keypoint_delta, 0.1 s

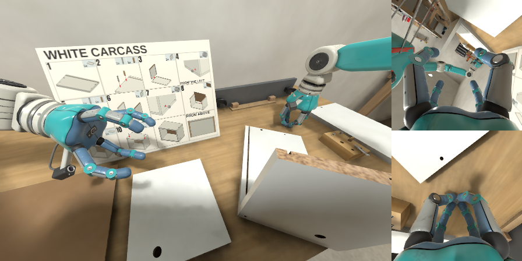R 347 307 381, 0 100 0, 11 0 99, 10, tips 0 -11 123, 11 0 123, 0 12 123, -12 0 123. L -101 170 153, 95 30 -12, -27 94 21, 86, tips 0 50 123, 49 0 123, 0 -50 123, -50 0 123. Base. Head 2 42. Camera 324, 0 67 74, 100 0 0

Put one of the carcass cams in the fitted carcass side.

R500493500501500510499500491t500506497i491500495m500492496r508500496 L500500500499504501501496499t500500500i501500499m500500500r500500500 B500500500
